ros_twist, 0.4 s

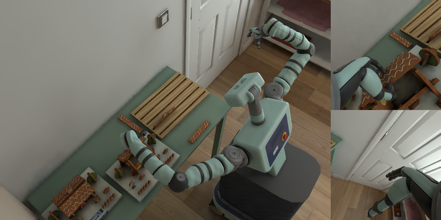R 379 -411 295, 0 0 -100, 87 -50 0, 81, tips 13 -10 103, 18 89 104, 3 90 105. L 585 432 125, -31 -9 -95, -95 8 30, 18, tips 13 -18 91, 14 -59 92, 5 -37 53. Base. Camera -49 936 1647, 35 -43 -83, -81 -58 -4

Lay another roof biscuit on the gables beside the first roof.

right_twist: {linear: {x: 0.000, y: 0.000, z: 0.000}, angular: {x: 0.00, y: 0.00, z: 0.00}}
right_gripper: {position: 0.081}
right_thumb: {thumb_x: 0.000, thumb_y: 0.000, thumb_z: 0.000}
right_index: {index_x: 0.000, index_y: 0.000, index_z: 0.000}
right_middle: {middle_x: 0.000, middle_y: 0.000, middle_z: 0.000}
left_twist: {linear: {x: 0.000, y: 0.000, z: 0.000}, angular: {x: 0.00, y: 0.00, z: 0.00}}
left_gripper: {position: 0.023}
left_thumb: {thumb_x: 0.000, thumb_y: 0.010, thumb_z: 0.002}
left_index: {index_x: 0.000, index_y: -0.015, index_z: 0.003}
left_middle: {middle_x: 0.000, middle_y: 0.000, middle_z: 0.000}
cmd_vel: {linear: {x: 0.000, y: 0.000}, angular: {z: 0.000}}
